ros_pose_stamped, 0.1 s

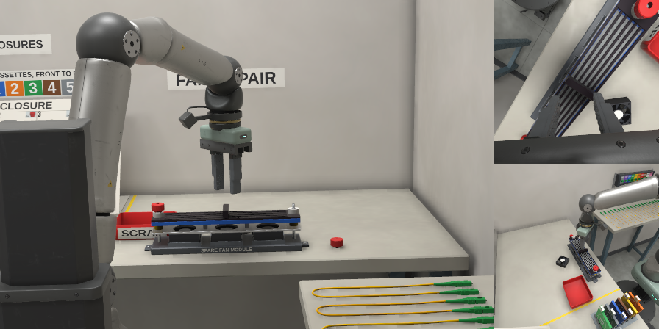R 457 -227 131, 0 0 -100, 78 63 0, 42. Camera -1164 -250 501, 98 -1 -20, -2 -100 -2
pose: {position: {x: 0.4574, y: -0.2266, z: 0.1312}, orientation: {x: 0.429, y: 0.903, z: -0.002, w: 0.000}}
gripper: {position: 0.0423}

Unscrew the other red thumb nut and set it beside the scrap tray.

pose: {position: {x: 0.4594, y: -0.1937, z: 0.1310}, orientation: {x: 0.625, y: 0.780, z: 0.000, w: -0.001}}
